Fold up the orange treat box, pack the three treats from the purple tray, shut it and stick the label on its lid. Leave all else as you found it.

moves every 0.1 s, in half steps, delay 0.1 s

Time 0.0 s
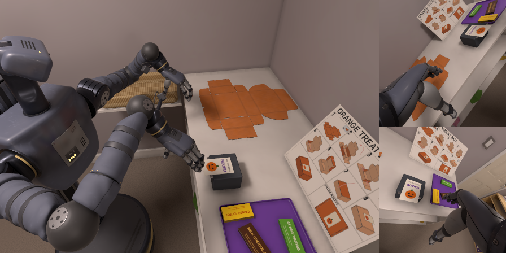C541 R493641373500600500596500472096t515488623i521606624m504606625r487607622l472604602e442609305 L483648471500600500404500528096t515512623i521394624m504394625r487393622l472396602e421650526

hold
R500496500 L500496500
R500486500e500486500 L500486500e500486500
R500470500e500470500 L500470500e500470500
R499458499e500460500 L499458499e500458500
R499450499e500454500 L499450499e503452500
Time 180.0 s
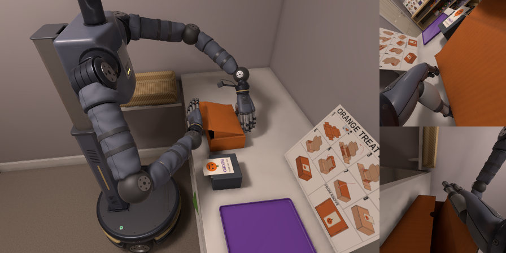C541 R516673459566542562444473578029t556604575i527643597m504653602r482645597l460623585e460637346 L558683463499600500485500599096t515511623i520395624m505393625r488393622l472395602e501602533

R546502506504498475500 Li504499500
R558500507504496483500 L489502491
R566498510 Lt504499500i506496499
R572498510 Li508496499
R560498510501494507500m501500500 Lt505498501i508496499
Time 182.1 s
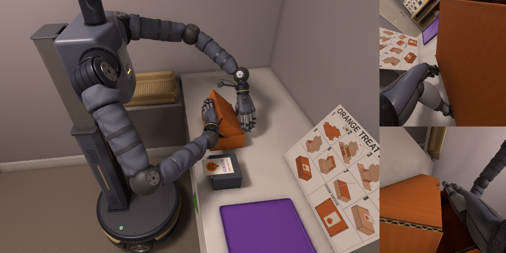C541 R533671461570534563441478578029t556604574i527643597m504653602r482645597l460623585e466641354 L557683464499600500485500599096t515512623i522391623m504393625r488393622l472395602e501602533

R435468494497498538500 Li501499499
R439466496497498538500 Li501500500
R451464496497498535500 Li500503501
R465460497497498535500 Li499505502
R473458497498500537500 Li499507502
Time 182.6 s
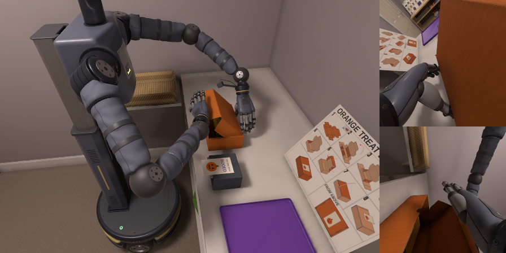C541 R518663460554557562451462578029t556604574i527643597m504653602r482645597l460623585e471626343 L557683463499600500486500599096t515512623i523392623m504393625r488393622l472395602e501602533

R479458498498504534500 Li499506502
R487464498500512530500 Li499500501
R497470500503520524500
R506476500503526519500 Li499497499
R510480502504530516500
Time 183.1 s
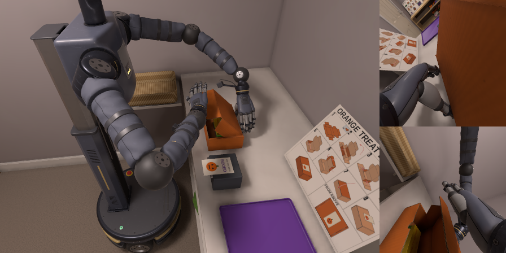C541 R514654459543570557472450582029t556604574i527643597m504653602r482645597l460623585e478611340 L557683463499600500486500599096t515512623i521395625m504393625r488393622l472395602e501602533

R511482501506532516500
R510482502506532516500 Li500499500
R508482500505532514500
R510480499505532514500
R510482499505532514500e518484511
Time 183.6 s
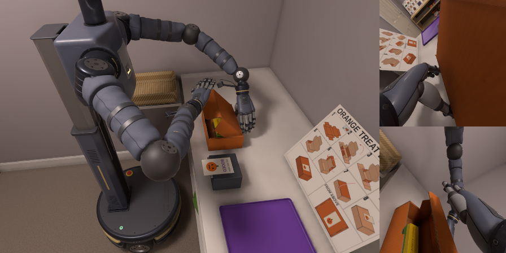C541 R517649459548574547505444583029t556604574i527643597m504653602r482645597l460623585e482603340 L557683463499600500486500599096t515512623i521394624m504393625r488393622l472395602e501602533

R508482500505532514500e521486514
R508482500505532514500
R508482500505532514500
R508480500505532514500
R508480500505532514500
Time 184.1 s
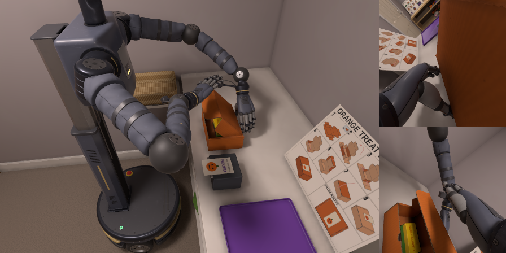C541 R520645458550579537535443575029t556604574i527643597m504653602r482645597l460623585e487601344 L557683463499600500486500599096t515512623i521394624m504393625r488393622l472395602e501602533

R508482500504532516500
R507484502504532516500e530498530
R506482500505532514500e530498535
R506480500505532514500
R506482500505532514500
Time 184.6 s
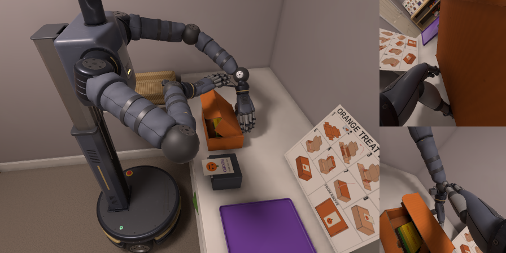C541 R522640458546585524566448555029t556604574i527643597m504653602r482645597l460623585e494601351 L557683463499600500486500599096t515512623i521394624m504393625r488393622l472395602e501602533

R507482502505532514500
R506482503505532514500
R504484502502526511500
R501492501500514506500
hold
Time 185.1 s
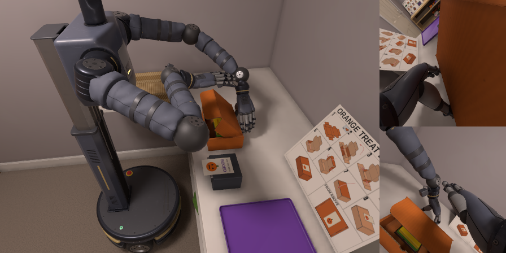C541 R523636458541590516584456533029t556604574i527643597m504653602r482645597l460623585e500603362 L557683463499600500486500599096t515512623i521394624m504393625r488393622l472395602e501602533

hold
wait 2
R500500500
Rt508494503i499496504m500498502
Rt522470518i497490511m500489510r501495505l501499501
Rt516440537i495475521m500478517r503484515l503495506
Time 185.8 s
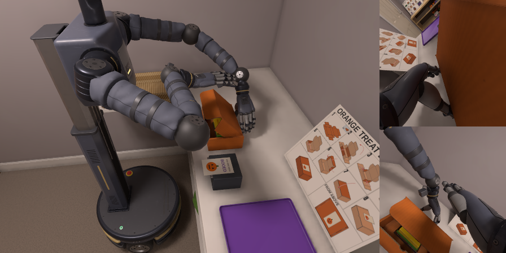C541 R523636458541590516584456533030t557603575i527642598m504653602r482645597l460623585e501603363 L557683463499600500486500599096t515512623i521394624m504393625r488393622l472395602e501602533

Rt485416545i495473520m499464519r504477518l507490511
Rt446412533i497474515m499466513r504472517l509488511
Rt444439515i499484508m500477507r503483509l508487510
Rt466468501m500489502r502485506l505492506
Rt489487497
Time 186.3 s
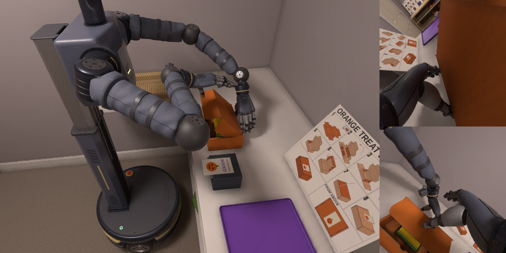C541 R523636458541590516584456533095t531500626i521609623m504611625r487615619l470610598e501603363 L557683463499600500486500599096t515512623i521394624m504393625r488393622l472395602e501602533

Rt493495498
Rt494504501i500497501m500496500r500495500l501496502
R500502503t496511501i500489501m500488500r500488500l501490505 L500500508
R500506503t499515501i500489501m500488500r500488500 L499500514500502500500
R500508503t500512500i500488500m500488500r500488500l500494504 L498500513
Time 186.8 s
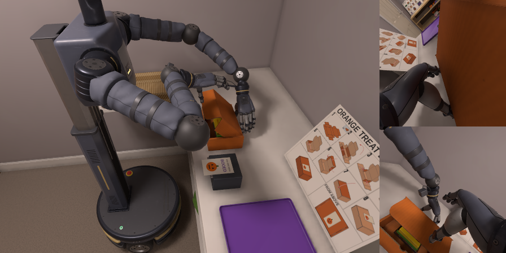C541 R523636458541590516584456533094t515493624i521601626m504602625r488602622l472602603e501603363 L557683464499600500486500599096t515512623i521394624m504393625r488393622l472395602e501602533

R501508504t500510500i500489500m500488500r500488500l500490504 L500500506
R501506504t500504500i500489500m500489500r500489500l500489503e504496507
R500506503t500505500i500496500m500495500r500495500
R498506504500502500500t500504500i500497500m500496500r500497500
R498508504m500498500
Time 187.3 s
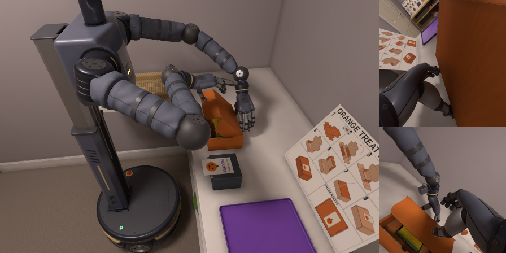C541 R523638459541590516584456532062t515507625i521584626m504584625r488584622l472586609e502603364 L557683465499600500487500599096t515512623i521394624m504393625r488393622l472395602e501602534

R500508506t500501500m500499500
R501508504t500510499i500494499m500496499
R500506503t500502500i500499500m500499500
R500508503t500499500i500501500
R500516503m500502500
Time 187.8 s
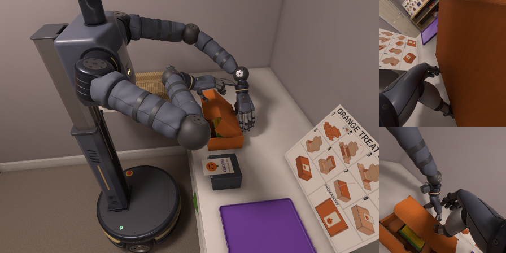C541 R523640460541590515584456532050t516516624i521580625m504581625r488583622l472585609e502605366 L557683465499600500487500599096t515512623i521394624m504393625r488393622l472395602e501602534

R501524501m500501500
R501534501
R500544500
R499550501500500503500e494520503
R500552500498502504500e496518504
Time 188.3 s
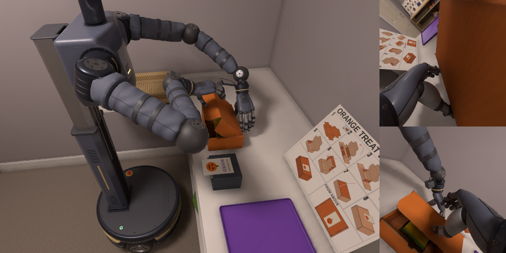C541 R523648460541590515584456532056t515511625i521582625m504582625r488583622l472585609e500610366 L557683465499600500487500599096t515512623i521394624m504393625r488393622l472395602e501602534

R507550502498500507500t499500500e494516503
R513548502498500507500e494514500
R518546502495500510500t500502500e498508504
R518544502495500513500e501504507
R513538502 L500500500
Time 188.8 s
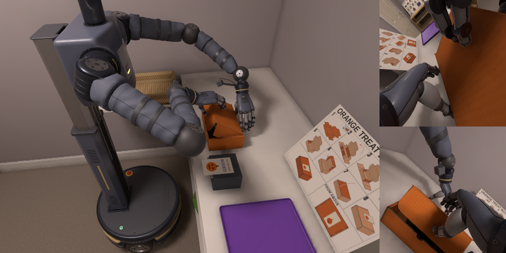C541 R525661461535593513587463532058t515509625i521582625m504582625r488583622l472585609e499614367 L557683465499600500486500599096t515512623i521394624m504393625r488393622l472395602e501602534

R503534500t499504500
R493530498502500493500
R486524497503500486500t499506500
R489514497503500489500 Li501500500
R496506498503500494500t499505499 Lt501500500
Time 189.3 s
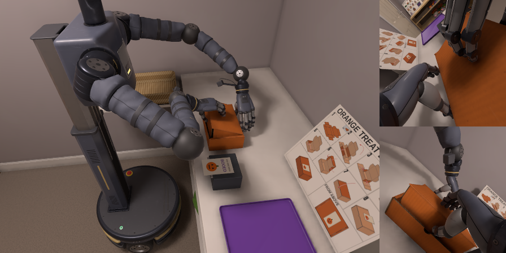C541 R524670461535593513587462532058t515510624i521582625m504582625r488583622l472585609e497618367 L557683465499600500486500599096t515512623i520394624m504393625r488393622l472395602e501602534

Rt499505499
hold
Rt500504500
Ri500499500 Li502500500
hold
Lt502501499
Rt500504501
hold
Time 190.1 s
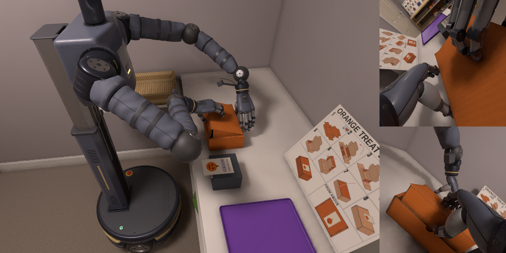C541 R524670461537592514586460532056t515511624i521583625m504582625r488583622l472585609e496620367 L557683465499600500486500599096t515512623i521395624m504393625r488393622l472395602e501602534

Lt501500500
R503500500500500500500t500501500i500503500m500504500r500503500l500503500 Li501498499
R499502499495500510500t499500500 Lt501498500
R494504500492500521500t500499500i500503500r500503500 Lt501497501
R494508500490500528500i500502500l501501500e515478508 Lt501496501
